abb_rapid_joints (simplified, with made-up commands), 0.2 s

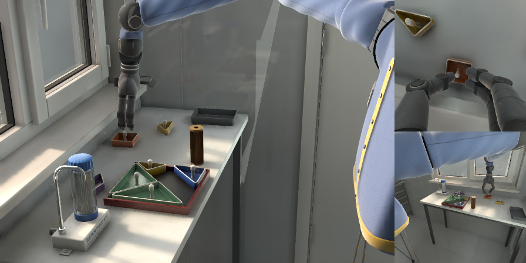R joints 108 51 -122 80 -69 10 20, 875 -546 83, 10 -2 -99, -15 99 -4, 22, tips 0 -23 176, 15 22 178, -15 21 178. Torso joints 610. Base. Camera 282 1115 746, 20 -91 -37, -98 -20 -2
MoveAbsJ [107.6,51.3,-122.2,80.2,-68.8,9.6,20.0], v10, fine, tool0;
g_MoveTo 21.7;
Set_thumb [0.0,-22.7,176.2];
Set_index [15.2,21.6,178.2];
Set_middle [-15.2,21.4,178.0];
Set_torso [609.8];
Set_base [0.0,0.0,0.0];

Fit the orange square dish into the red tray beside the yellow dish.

MoveAbsJ [106.8,51.0,-121.9,79.4,-68.8,8.2,23.4], v60, fine, tool0;
g_MoveTo 21.8;
Set_thumb [0.0,-22.8,176.1];
Set_middle [-15.2,20.9,177.9];
